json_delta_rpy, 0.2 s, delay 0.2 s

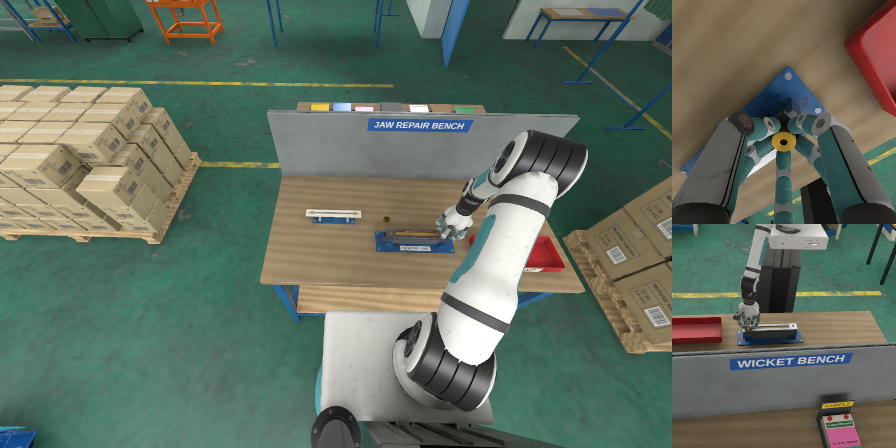R 560 -261 94, 0 1 -100, -99 11 0, 26, tips 0 -21 147, 20 -6 147, 12 17 147, -13 17 147, -19 -7 147. Base. Camera 14 187 944, 56 1 -83, 3 -100 0

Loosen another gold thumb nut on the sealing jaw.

{"arm": {"rotation": {"roll": 0.0, "pitch": -0.4, "yaw": 21.7}, "grip": 0.05, "thumb": {"thumb_x": 0.0, "thumb_y": 1.5, "thumb_z": -0.7}, "index": {"index_x": -1.9, "index_y": 1.1, "index_z": -1.6}, "middle": {"middle_x": -1.5, "middle_y": -1.7, "middle_z": -1.7}, "ring": {"ring_x": 1.6, "ring_y": -1.8, "ring_z": -1.6}, "little": {"little_x": 1.7, "little_y": 0.1, "little_z": -2.6}}}
